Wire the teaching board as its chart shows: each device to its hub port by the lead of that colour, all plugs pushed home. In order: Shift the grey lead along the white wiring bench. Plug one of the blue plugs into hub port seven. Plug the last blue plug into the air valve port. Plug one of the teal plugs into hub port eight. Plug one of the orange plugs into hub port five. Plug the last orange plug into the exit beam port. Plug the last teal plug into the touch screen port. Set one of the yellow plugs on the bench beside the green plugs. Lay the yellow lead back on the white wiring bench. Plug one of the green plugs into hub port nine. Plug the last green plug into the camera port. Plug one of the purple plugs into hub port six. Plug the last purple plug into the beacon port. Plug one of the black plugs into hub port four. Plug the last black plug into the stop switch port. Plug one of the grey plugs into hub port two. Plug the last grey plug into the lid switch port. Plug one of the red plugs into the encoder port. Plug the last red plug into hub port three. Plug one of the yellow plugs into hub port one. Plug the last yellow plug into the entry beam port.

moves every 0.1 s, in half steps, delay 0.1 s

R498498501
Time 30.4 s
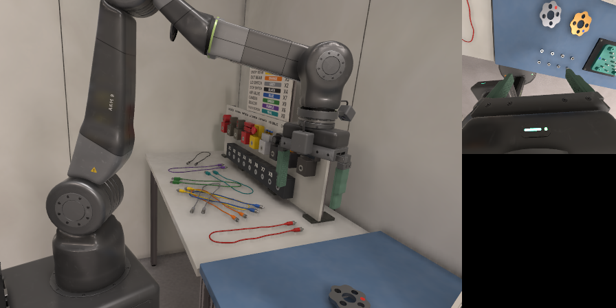C515 R540551377500600500565500424110e454462393

B500502499
B501506498
B503513496
B504520494
B505527493
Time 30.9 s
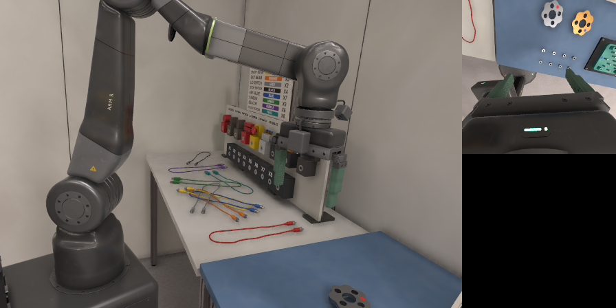C515 R538551379500600500564501423110e453462396

B506532491
B508538489
B509543487
B510548485
B511553484
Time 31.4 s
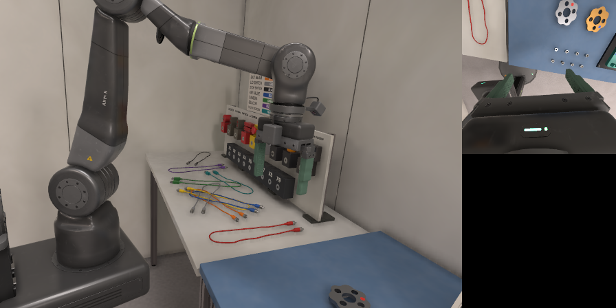C515 R528551392500600500561500421110e444462411

B512557483
B513560482
R498500501 B514563481
B514566480
B514568480
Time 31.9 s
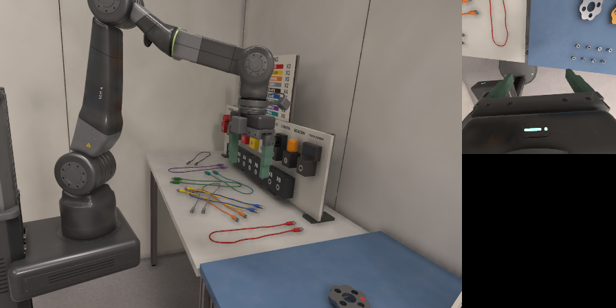C515 R511551417500600500554500416110e428462445

B514569480
B515570479
B515570479
B515570479
B514568480
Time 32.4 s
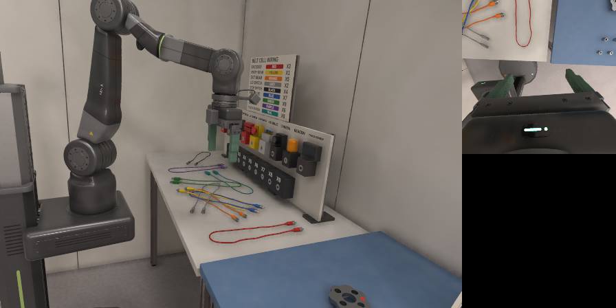C515 R497551442500600500548500412110e417462472

B514566480
B514564481
B513561482
B512557483
B511553484
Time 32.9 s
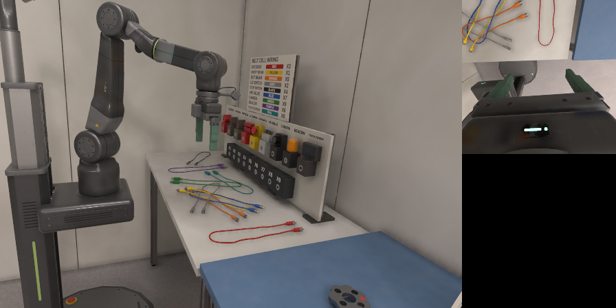C515 R483551471500600500541500409110e406462510

B510549485
B509544487
B508539489
B507533490
B505527491
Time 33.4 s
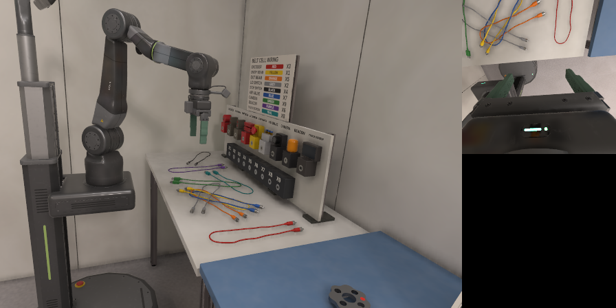C515 R476551489500600500537500407110e401462532

B504521494
B503514496
B502508498
hold
hold
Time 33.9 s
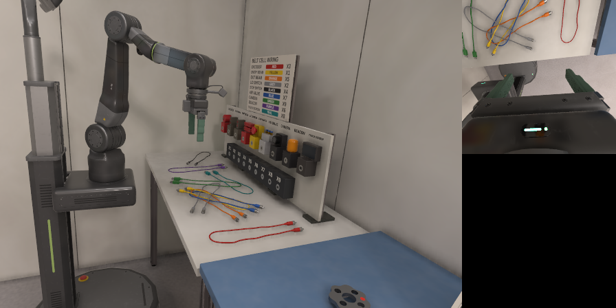C515 R475551494500600500535500406110e399462538

hold
E493500
E472499
E444499
E425498
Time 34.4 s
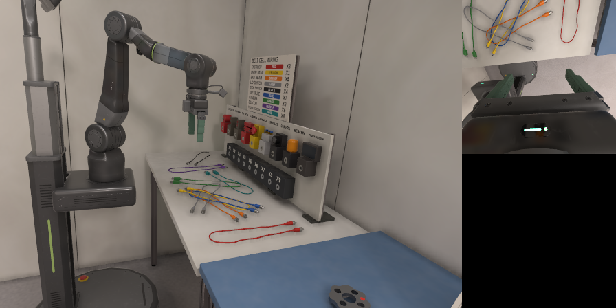C515 R475551494500600500535500406110e399462538

E426498
E448498
hold
hold
hold
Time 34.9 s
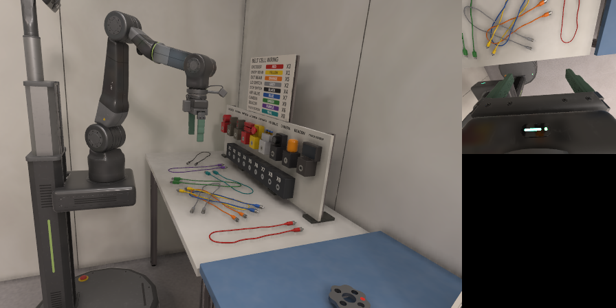C515 R475551494500600500535500406110e399462538

hold
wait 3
R499506502e500506500
R499518502e500518500
R497530501e500532500
R497542501e500540500
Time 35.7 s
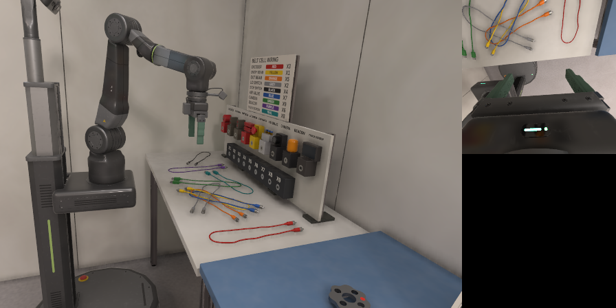C515 R475555494500600500535500406110e400465538

R499552502e503542499
R499546502e503542499
R497538501e500540500
R497536501e500540500
R499538502e500540500
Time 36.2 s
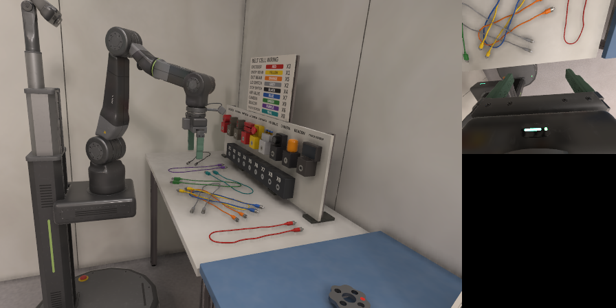C515 R474566494500600500535500406110e400475538

R499538502e500540500
R499540502e500540500
R497540501e500540500
R497538501e500540500
R497536501e500540500
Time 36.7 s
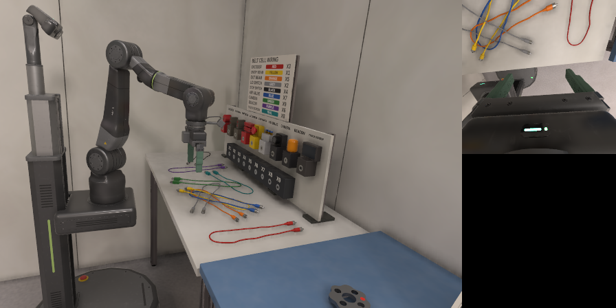C515 R474579494500600500535500406110e400488538

R499532502e497540501
R499522502e496536500
hold
hold
hold
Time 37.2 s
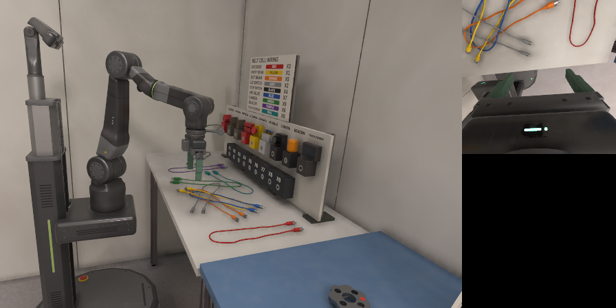C515 R475584494500600500535500406110e399495538

hold
hold
R502508529500502500460
R508518559500504500460
R513524586500506500460
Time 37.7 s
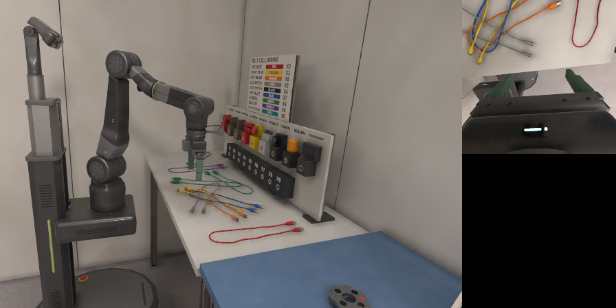C515 R475585498500600500534501406110e399495539

R514528606500508500500
R515530619501512498460
R516530623501514498460
R515530625500514500473
R514532627500516500500
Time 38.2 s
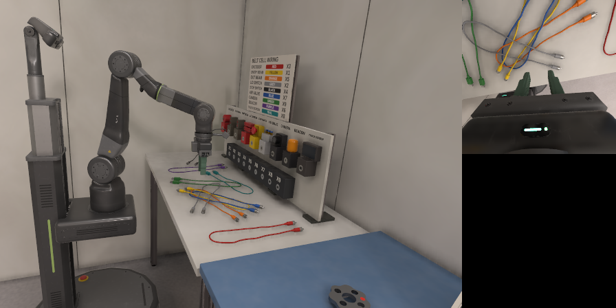C515 R480594532500600499523499403030e399494547

R516532628503516499500
R517530626503516499500
R517530626503514499500
R516532623502514501500
R517534615500512500500
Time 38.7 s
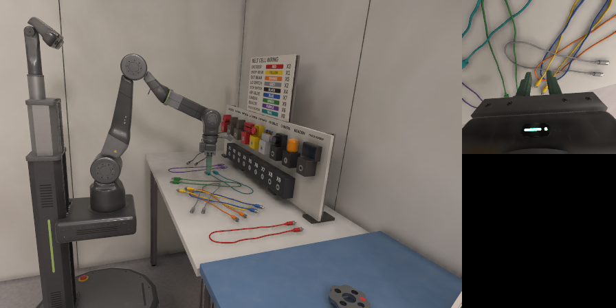C515 R484602563500600499510499401030e404496555

R517536604501510498500
R516536578503506499500
R512534549503504499500
R507520522
hold
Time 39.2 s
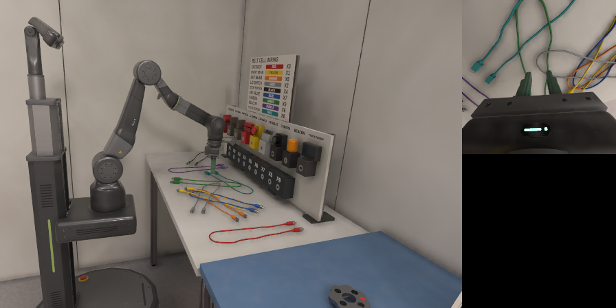C515 R488612585500600499503499400030e413500566

hold
hold
R500500500
R502512501500508500486
R506532500500520500500
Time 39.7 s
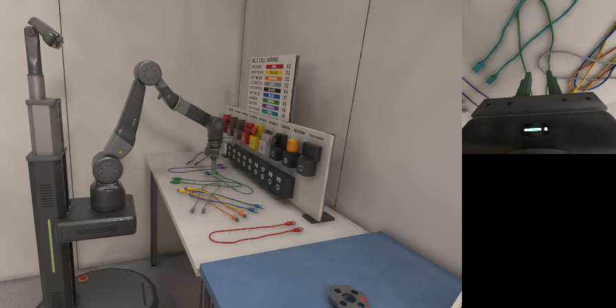C515 R488613585500600500501500400030e415501566

R511548500502526501500
R513554499502524501500
R511548500500516500500
R506534500
R503518499500502500484
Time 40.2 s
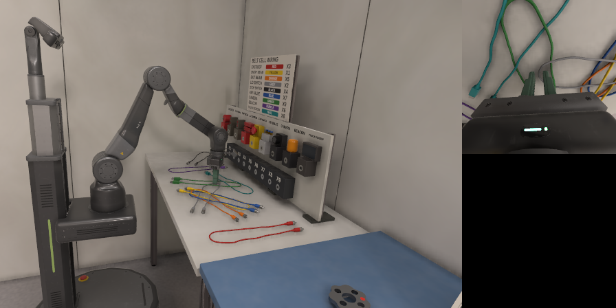C515 R492626585499600500483500401016e424506570

hold
R498500499
hold
hold
hold
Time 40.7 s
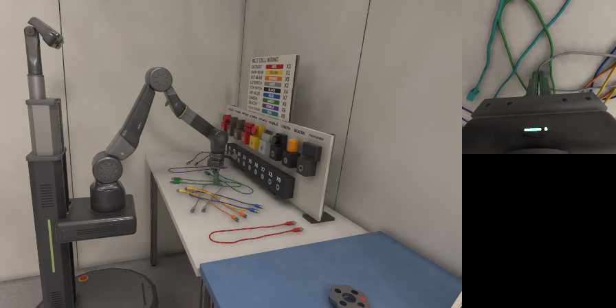C515 R492626585499600500483500401003e424506570

hold
hold
R496498499
hold
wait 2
R497470497501498498500
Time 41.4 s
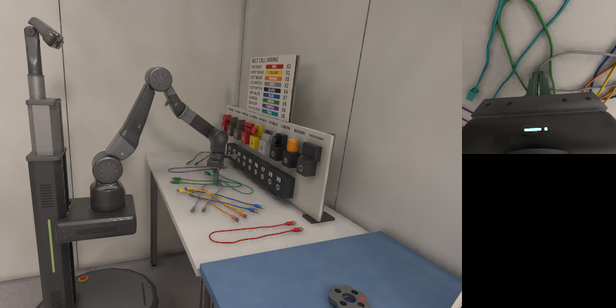C515 R491626585499600500483500401003e424506570

R495438492
R489410479501500496500
R484392468500500496500
R477376457501500492500
R474370450503500486500
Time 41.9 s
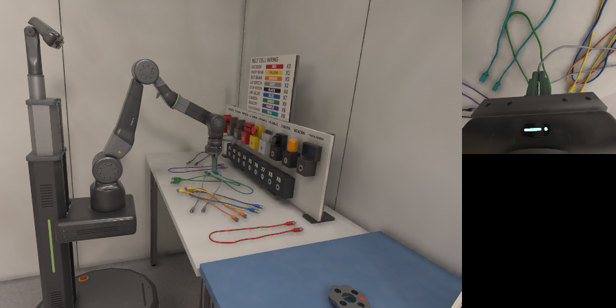C515 R489605579503600501484501401003e412499563

R473368447504500482500
R475368448503502482500
R476366450501502479500
R477366453502502477500
R481366454501502479500
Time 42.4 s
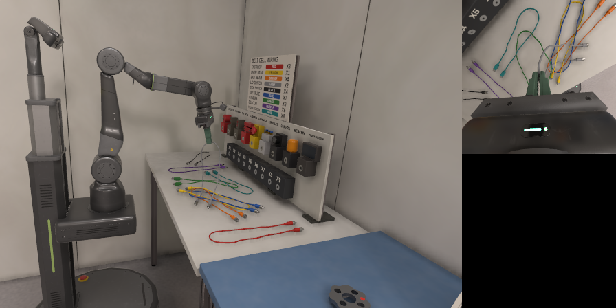C515 R481564564524597504484509402003e377492548

R483368455500502478500
R482376468499500480500
R481390482499498485500
R482416502502498490500
R484444515502498494500
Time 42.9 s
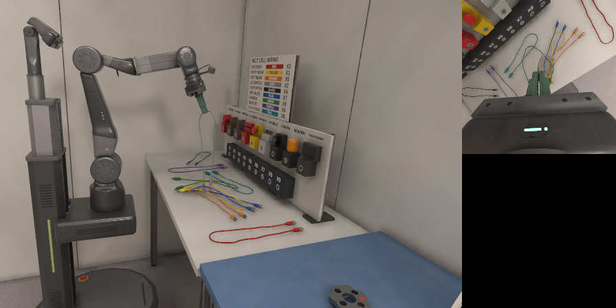C515 R477535557538592505485511402003e364492544

R491472514501500496500
hold
R502500501500500500500
R500500500
hold
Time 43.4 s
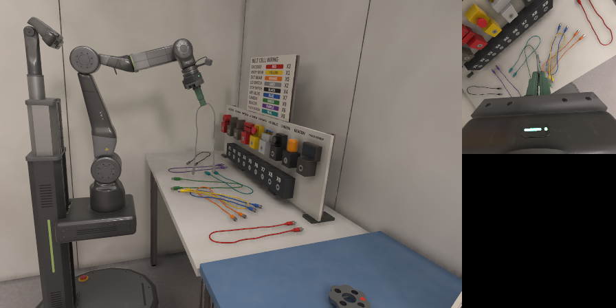C515 R475529559540591506486512402003e362493542

hold
R490486522501498498500
R478472547503496499500
R465466577506494500500
R457472604511492500500
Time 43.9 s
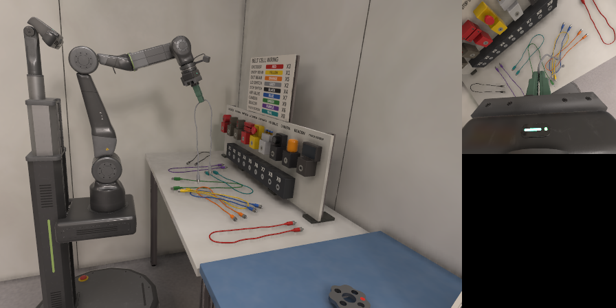C515 R470524569540591508488514402003e361493540

R450480622513490500500
R447486632513490505500
R447494636512488507500
R449502637512486507500
R447506636511486506500
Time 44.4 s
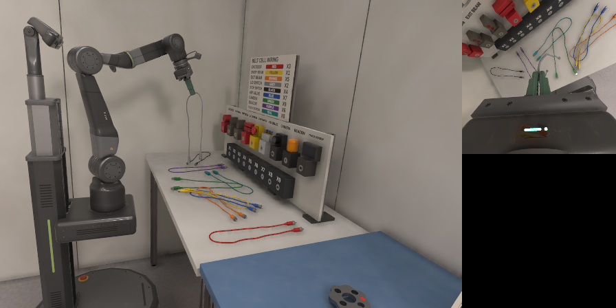C515 R458521600537591520496523403003e364493536

R446510638511486506500
R446518638508486507500
R448524634507486509500
R448534632505488508500
R448546628503488510500
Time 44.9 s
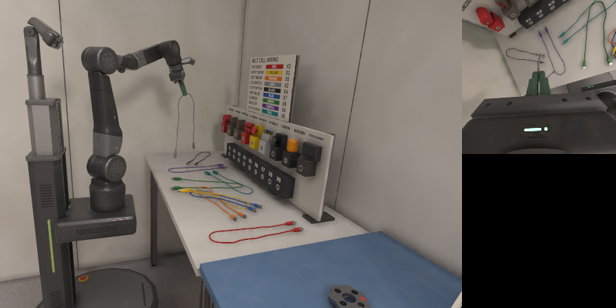C515 R441527641527592530507529405003e376492548

R449570607498488510500
R456592578496490511500
R470614529489494511500
R485630482485496511500
R494632447483496511500
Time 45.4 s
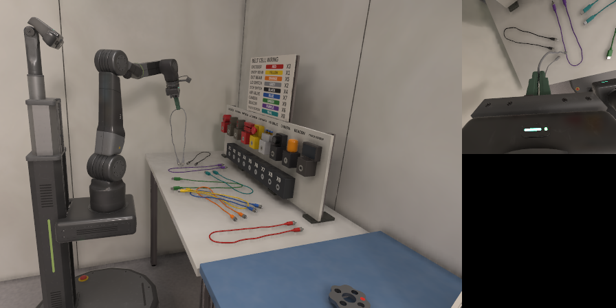C515 R432550657517595525512524404003e380492560

R499626429481498510500
R500622421481498510500
R500620419481498510500
R501618417484500509500
R501618417484500509500
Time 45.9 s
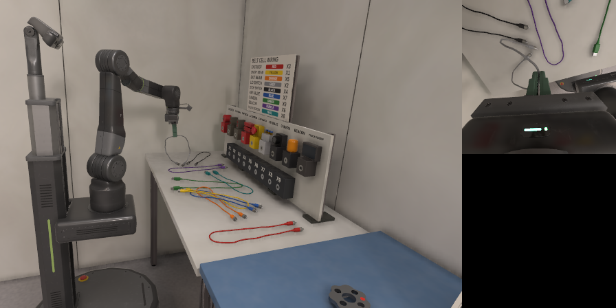C515 R431585638506599509512509401003e381492559

R500618415486500508500
R500616419489500507500
R501606430494500504500
R501592445
R503570465
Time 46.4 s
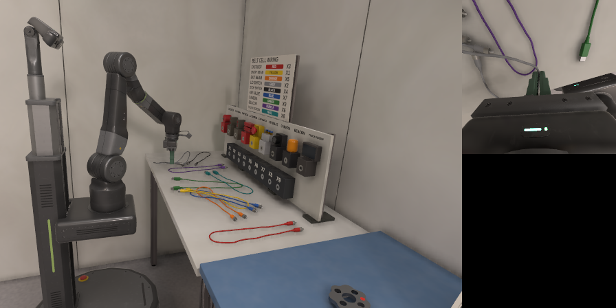C515 R432619615500600500512500401003e387494568

R501550481
R501526492
hold
hold
R498498499499500502500
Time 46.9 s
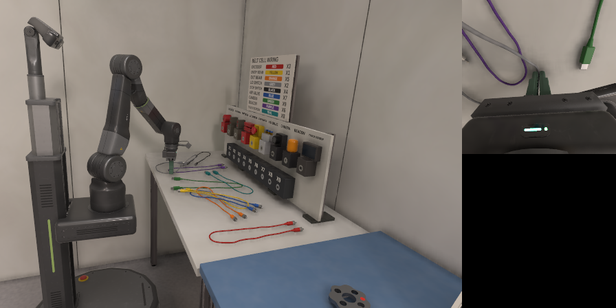C515 R432626613501600500512500401003e390495572

hold
R501500498
hold
R501500498500500500527
hold
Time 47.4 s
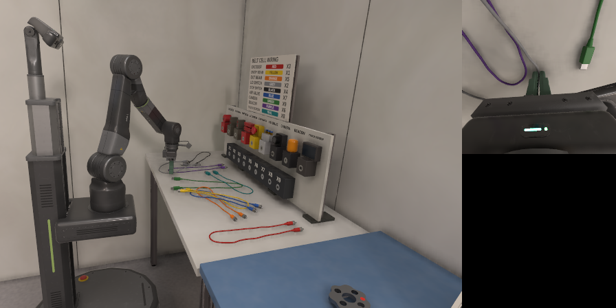C515 R432626613500600500512500401003e390496572

hold
hold
R498498499
hold
hold
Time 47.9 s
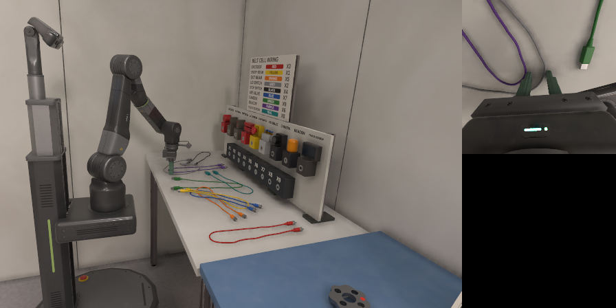C515 R432626613500600500512500401030e390496572

hold
hold
hold
R503500499
hold
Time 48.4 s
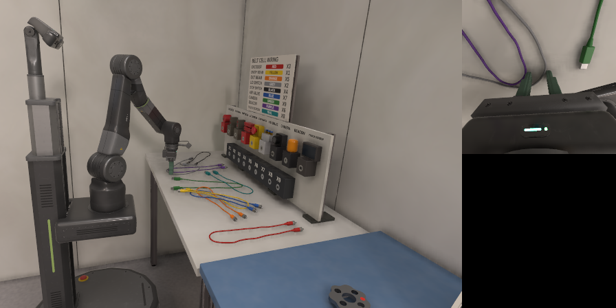C515 R432626613500600500512500401030e390496572

hold
hold
R498482499
R498460499
R501442498
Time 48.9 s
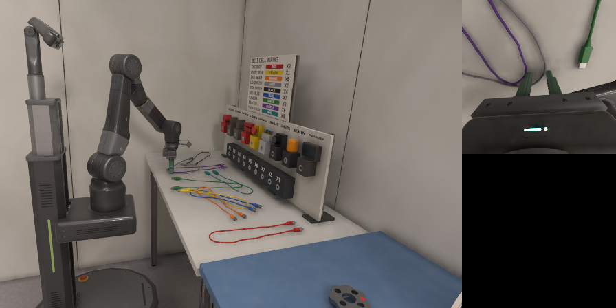C515 R432623613500600500512500401030e389495571

R501430498
R501418498
R500408500
R500412500
R500422500
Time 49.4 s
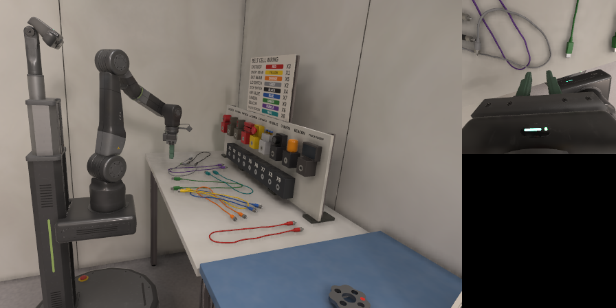C515 R432599613500600500512500401030e380492554

R500436500
R500452500
R500474500
R501492498
hold
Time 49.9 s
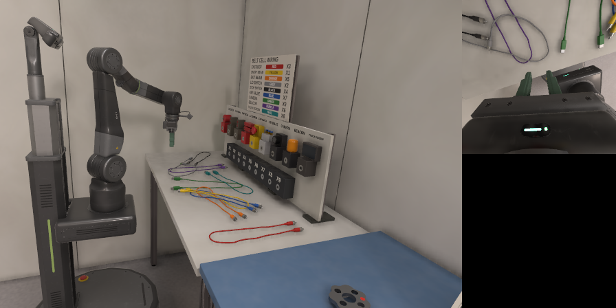C515 R432588613500600500512500401030e377492549

hold
R520504480501502498500
R544510457500506496500
R566514437501510492500
R580516423502514490500
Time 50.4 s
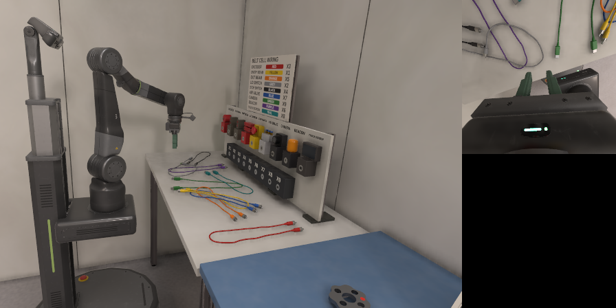C515 R441590605503600500508500400030e377492549

R590516414500520487500
R594518409499522487500
R594518407497524484500
R596516408498526482500
R596514410496526482500
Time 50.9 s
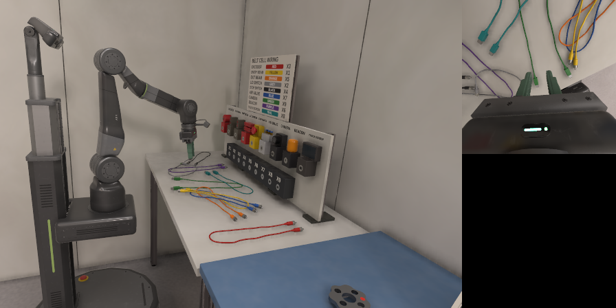C515 R466595580515599499486501401030e383492552

R596514410494528481500
R594516407494528481500
R594516407494528483500
R596516408492530482500
R596516410492528482500
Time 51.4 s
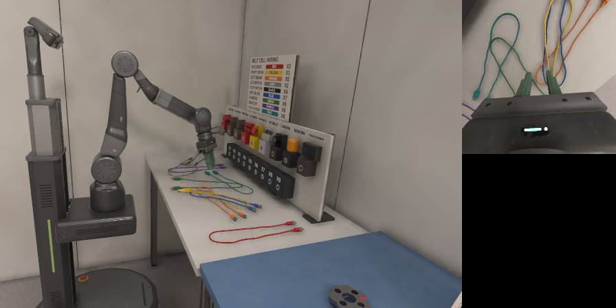C515 R492600555528595488461500408030e399494554

R596514410491526484500
R594516407491526484500
R594518409491526484500
R593518411490522486500
R589520416492518488500
